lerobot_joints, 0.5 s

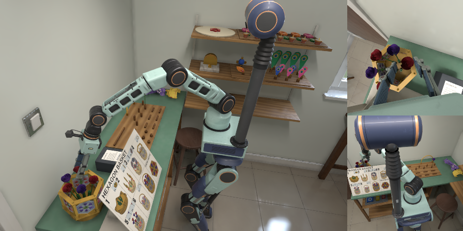R joints -40 50 -10 72 12 35 -8, 629 413 196, 34 23 -91, 57 -82 0, 56. Torso joints 383. Base. Camera 149 1045 970, 10 -83 -55, -99 -15 6
{"j1.pos": -40.3, "j2.pos": 49.9, "j3.pos": -9.9, "j4.pos": 71.8, "j5.pos": 12.2, "j6.pos": 35.1, "j7.pos": -7.6, "grip.pos": 41, "t1.pos": 382.7, "forward.pos": 0.0, "left.pos": 0.0, "turn_left.pos": 0.0}

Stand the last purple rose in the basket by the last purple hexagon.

{"j1.pos": -32.2, "j2.pos": 37.0, "j3.pos": -7.1, "j4.pos": 88.3, "j5.pos": 12.4, "j6.pos": 32.8, "j7.pos": -16.4, "grip.pos": 41, "t1.pos": 382.8, "forward.pos": 0.0, "left.pos": 0.1, "turn_left.pos": 0.0}
